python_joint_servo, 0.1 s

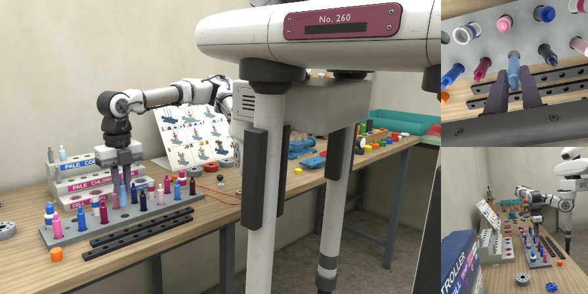R joints 36 106 -80 128 -71 88 -80, 549 188 948, 0 0 -100, -11 -99 0, 17. Torso joints 588. Base. Camera -190 576 1292, 67 -69 -28, -72 -69 0
arm.servo_j([0.624, 1.858, -1.396, 2.239, -1.234, 1.529, -1.396])
arm.gripper.move(0.017)
torso.move(0.588)
base.move(0.000, 0.000, 0.000)

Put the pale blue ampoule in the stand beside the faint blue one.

arm.servo_j([0.625, 1.895, -1.318, 2.119, -1.157, 1.612, -1.484])
arm.gripper.move(0.013)
